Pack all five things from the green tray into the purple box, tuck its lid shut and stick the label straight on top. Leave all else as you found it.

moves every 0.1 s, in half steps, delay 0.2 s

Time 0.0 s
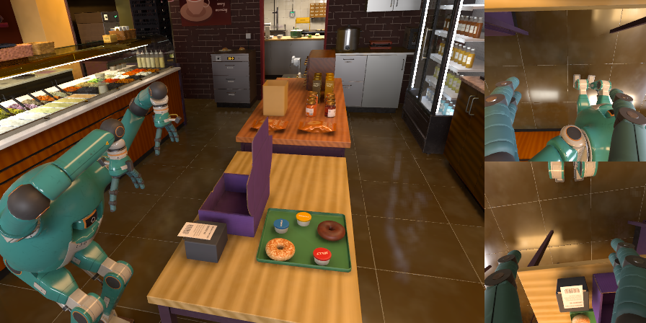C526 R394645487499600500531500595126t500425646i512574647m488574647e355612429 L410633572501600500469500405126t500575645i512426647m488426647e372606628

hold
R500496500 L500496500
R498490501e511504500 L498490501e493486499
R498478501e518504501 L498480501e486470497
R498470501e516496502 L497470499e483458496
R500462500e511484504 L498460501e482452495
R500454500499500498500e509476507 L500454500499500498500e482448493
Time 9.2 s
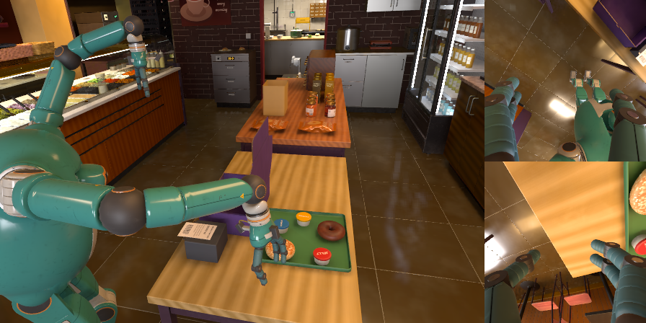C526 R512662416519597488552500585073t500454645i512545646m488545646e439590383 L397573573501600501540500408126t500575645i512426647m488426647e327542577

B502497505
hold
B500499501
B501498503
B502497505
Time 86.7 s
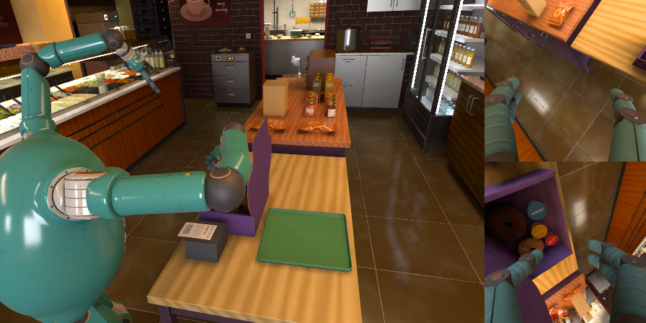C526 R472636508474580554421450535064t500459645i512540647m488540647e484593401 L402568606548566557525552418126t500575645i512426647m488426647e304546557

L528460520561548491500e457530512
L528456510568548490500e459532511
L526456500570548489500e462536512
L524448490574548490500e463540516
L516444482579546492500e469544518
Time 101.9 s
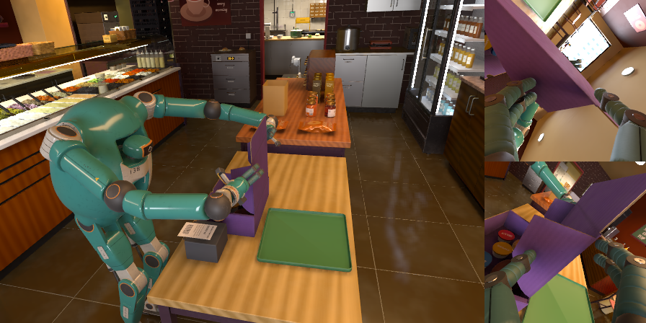C526 R496632487533522592571430491085t500448645i512551647m488550647e404622452 L512628554476512404560424475085t500552645i512449647m488449647e457614639

R464508513490490467500e461532471 L460510504496506465500
R460514513497490464500e458540474 L456516508489506465500
R457518512499490463500t500500501 L455518511489504464500i500501500
R457522512497490464500 L456522510489502464500
R459526511495490463500 L456524510489502464500t500499501
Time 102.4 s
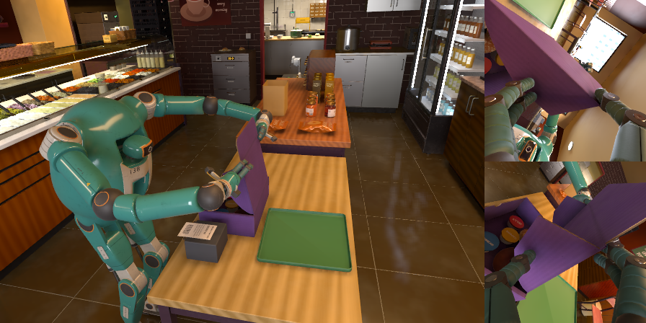C526 R486635491532522592548412504086t500448645i512551647m488550647e394631445 L502632556477518404531408475087t500552645i512448646m488449647e452615650

R459528511493492464500 L456528510491502465500i500502501
R461532510489496465500 L458530509493500464500t500498501i500503501
R464532507486500467500i500499500 L463532510495496463500t500498500e467508540
R466534506485504470500 L466532508497494464500t500496500i500504500m500503500
R471530504480510474500t500500499 L474530509505488465500t500491500i500508500m500507500
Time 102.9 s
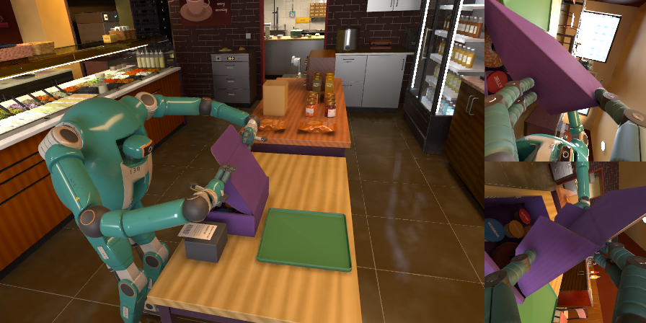C526 R476641493533519592520403513086t500448646i512551647m488550647e382642442 L492639558483519403502402481086t500552646i512447647m488449647e443619662

R477530503477516477500t500501499 L478530510508484468500t500486499i500512500m500511500
R481524502476518480500i500498500 L483524512511480471500t500489499i500508500m500509500
R485520500479518481500i500499500 L485524511512478473500
R487514499483516486500e456500480 L489518509514480477500t500497500
R490514498484514489500 L492518508512484482500t500495500i500503500m500505500
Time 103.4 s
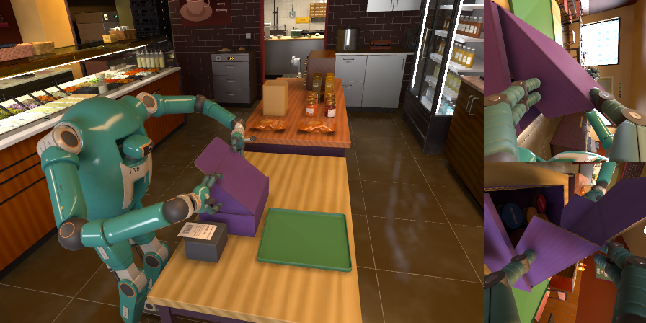C526 R470649494549528583501405532085t500448645i512550647m488550647e368647438 L487646561503527404476407473068t500543645i512458647m488457647e435615672

R495510498 L497510503506492489500t500496500m500504500
Lt500504500i500496500m500496500
R500500500500502500500 Lt500511500i500490500m500489500
Lt500513500m500489500
Lt500509500
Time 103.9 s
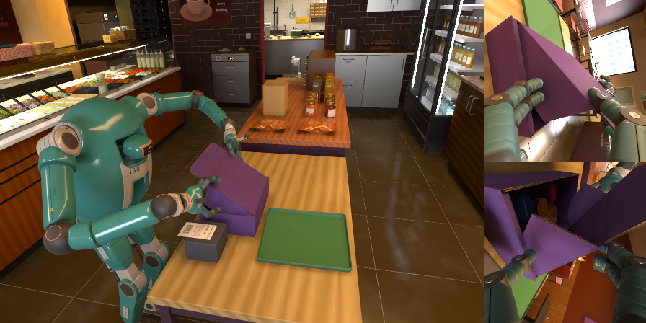C526 R468651493557532576498408540085t500448645i512550647m488550647e363646435 L486649562516532407468412464069t500544645i512458647m488459647e433612675

Lt500503500
Lt500498500
R504492494501496502500
R512478482502492506500
R506454478502486510500
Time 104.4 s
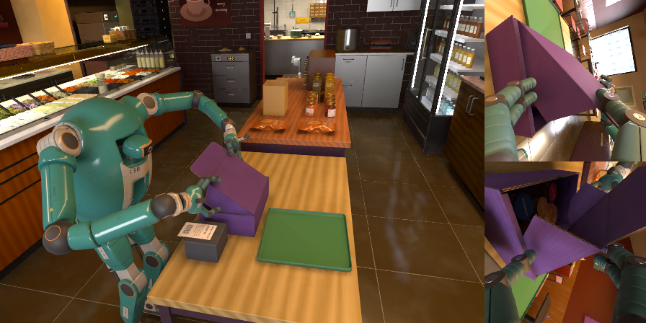C526 R469651493557532576498408540085t500448645i512550647m488550647e364646435 L486649562515532407468412464086t500553646i512450647m488450647e433612675

R488430488502480514500 Lt500499500
R473412499503476516500
R466406506503474516500
R463404510503474516500e534438488 Lt500499500
R464408511503474516500e535438491
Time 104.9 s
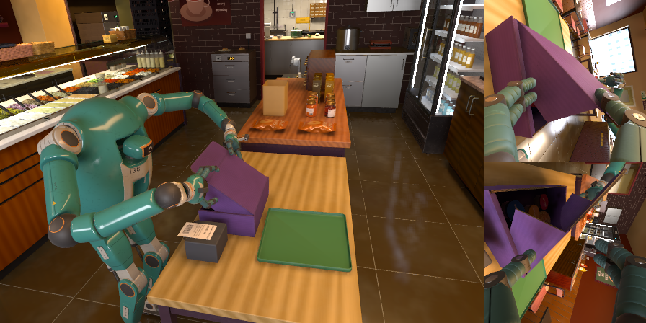C526 R466635490540535584502407538085t500448645i512550647m488550647e372634432 L486649562515532407468412464085t500552645i512450647m488450647e433612675

R468420521502478514500
R476442535501482513500
R483462551501488508500
R491484560502494504500
R496496565 L504492505504498498500t500499500
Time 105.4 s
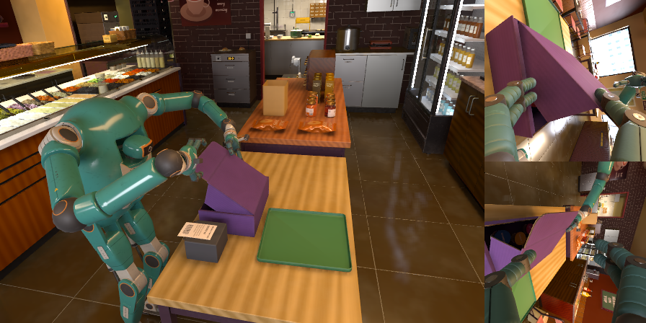C526 R457614497518538591506407537085t500448645i512550647m488550647e380623432 L486649562515532407469412464085t500552645i512450647m488450647e433612675

R497500564 L516480513508498499500
R496504561 L530468513516500497500
R493512555 L541460508526498495500
R488522542e499510503 L544460492532498493500
R482532529 L544468470535498491500e545442452
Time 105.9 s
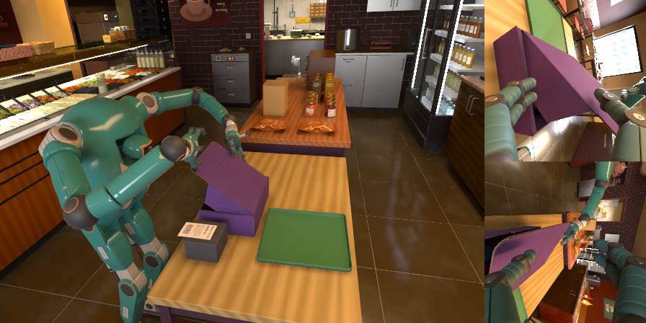C526 R455614515516538591507407537085t500448645i512550647m488550647e385626435 L491643564517542411467417454085t500552645i512450647m488450647e436602673

R478538520499500498500 L541478454536496493500e551456441
R476542515497500497500 L540480448535496491500
R476542510495500498500t500498500 L538486442535496491500
R475542509495500498500 L535496435535496491500
R477542508497500497500 L533508425535496491500
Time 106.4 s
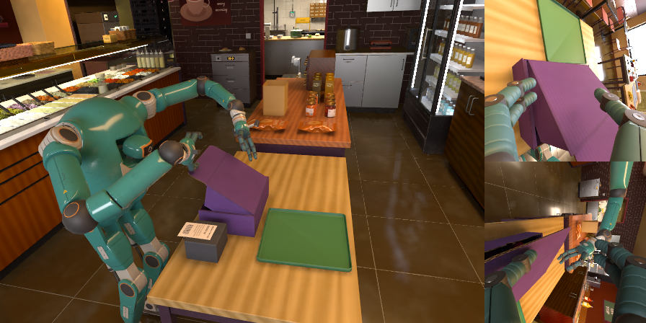C526 R450623520517539591505408538083t500450645i512550647m488550647e380630434 L501638555523564427463436432085t500552645i512450647m488450647e449590657

R479544507497500497500 L529522416534496492500
R481546506497500497500t500498501 L526532410532496493500
R483546505495500498500 L523538407532496493500
R485546505495500498500t500497500 L522540405531496491500
R485546505495500498500 L524540405531498491500
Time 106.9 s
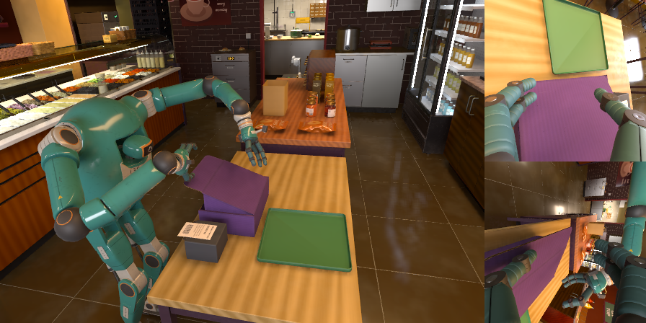C526 R444634522518542589503409542084t500449646i512550647m488550647e374636433 L509643534529582451463462415085t500552645i512450647m488450647e461587625

R486546504495502498500 L523540407529498492500
R491544504495502498500 L520540411527498493500
R493544503495502498500 L515542424527498493500
R493546505495502498500e487508499 L506550443525498493500
R493546505493500499500 L494556466520498496500
